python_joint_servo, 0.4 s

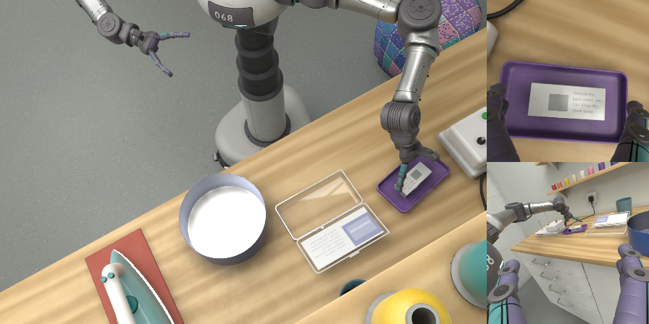R joints 142 79 30 138 14 -27 -5, 250 -90 1063, 17 98 -7, 95 -18 -25, 83, tips 0 -50 96, 8 49 97, -8 49 97. L joints 112 80 56 87 65 66 -18, 351 494 914, 28 42 -86, 84 -54 1, 83, tips 0 58 92, 8 -56 93, -8 -56 92. Torso joints 311. Camera 797 341 1927, -34 -21 -91, -28 95 -12
right.servo_j([2.470, 1.387, 0.518, 2.406, 0.247, -0.477, -0.086])
right.gripper.move(0.083)
right.move_thumb(0.000, -0.050, 0.096)
right.move_index(0.008, 0.049, 0.097)
right.move_middle(-0.008, 0.049, 0.097)
left.servo_j([1.962, 1.395, 0.980, 1.517, 1.139, 1.148, -0.310])
left.gripper.move(0.083)
left.move_thumb(0.000, 0.058, 0.092)
left.move_index(0.008, -0.056, 0.093)
left.move_middle(-0.008, -0.056, 0.092)
torso.move(0.311)

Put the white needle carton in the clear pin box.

left.servo_j([1.953, 1.390, 0.975, 1.513, 1.133, 1.138, -0.302])
left.move_index(0.008, -0.057, 0.092)
left.move_middle(-0.008, -0.057, 0.093)
